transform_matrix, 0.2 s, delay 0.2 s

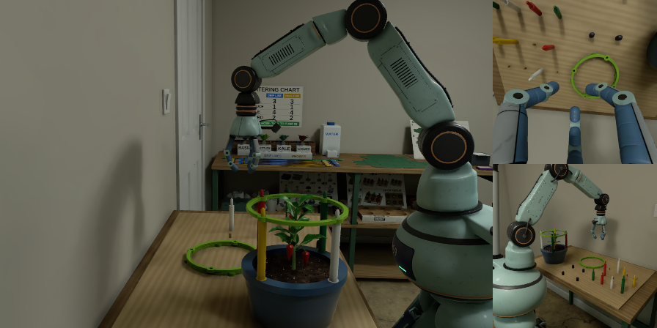R 488 -122 1020, 0 1 -100, 38 93 1, 45, tips 0 -36 147, 24 14 147, -24 14 147. Base. Camera 458 1079 1257, 2 -98 -19, -100 -3 2
matrix: -0.925 0.379 0.000 0.488 0.379 0.925 0.006 -0.122 0.002 0.006 -1.000 1.020; gripper: 0.045; thumb: 0.000 -0.036 0.147; index: 0.024 0.014 0.147; middle: -0.024 0.014 0.147
base: 0.000 0.000 0.000

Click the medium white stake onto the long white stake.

matrix: -0.939 0.345 0.004 0.518 0.345 0.939 -0.002 -0.209 -0.004 -0.001 -1.000 0.972; gripper: 0.034; thumb: 0.000 -0.026 0.147; index: 0.022 0.012 0.147; middle: -0.022 0.012 0.147
